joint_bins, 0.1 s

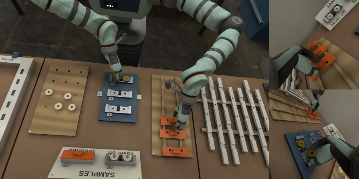R joints 129 40 -110 123 74 -61 120, 445 17 55, -1 0 -100, 92 39 0, 23, tips 13 22 104, 20 57 106, 5 58 105. L joints 84 72 -72 94 83 -68 72, 634 282 49, 0 -1 -100, -100 -3 0, 26, tips 12 -20 104, 20 -58 105, 5 -59 106. Torso joints 177. Camera 816 52 677, -44 8 -90, -5 99 11

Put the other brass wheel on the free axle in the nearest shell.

127 127 128 128 125 127 130 27 128 128 128 128 128 128 128 128 128 128 128 128 128 128 128 128 83 128 128 128 128 128 128 128 128 128 128
